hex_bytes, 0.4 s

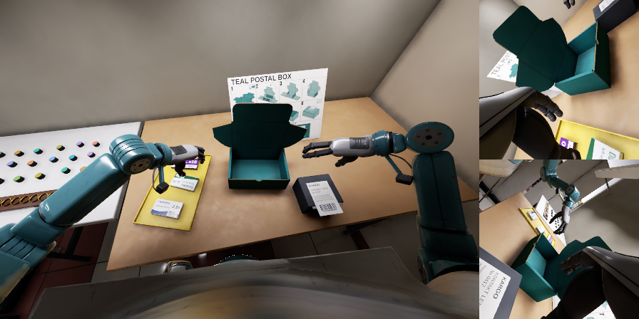R 266 415 304, -20 93 30, -95 -25 16, 96, tips 15 -12 123, 21 105 124, 4 106 126. L -168 468 310, -8 99 15, -70 5 -71, 61, tips 16 -10 125, 21 -85 126, 4 -88 125. Base. Head -6 54. Camera 1416, 0 81 59, 100 0 0

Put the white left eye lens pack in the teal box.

80080080080080080000080080080080080080080080080076B9408F16DE6CC4C13D180086A7FF8007B97F48007D9805800800800800800
